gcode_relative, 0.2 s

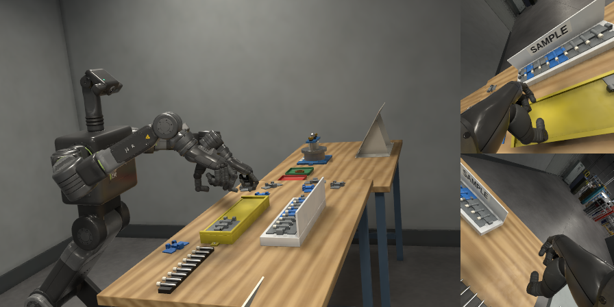R 602 -400 231, 0 0 -100, 99 17 0, 21, tips 17 22 106, 17 73 107, 6 44 74, -10 40 66, -22 39 60. L 517 112 87, -1 -4 -100, -98 -18 1, 22, tips 17 -21 107, 17 -72 108, 7 -43 74, -10 -40 66, -21 -39 59. Base. Camera 1077 -1671 580, -31 93 -18, 95 30 -11

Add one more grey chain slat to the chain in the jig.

T1 G91 G1 X0.0 Y0.0 Z0.0 A0.0 B0.0 C0.0 S21.7
T2 G91 G1 X1.5 Y58.3 Z0.3 A0.3 B-0.2 C5.5 S21.8
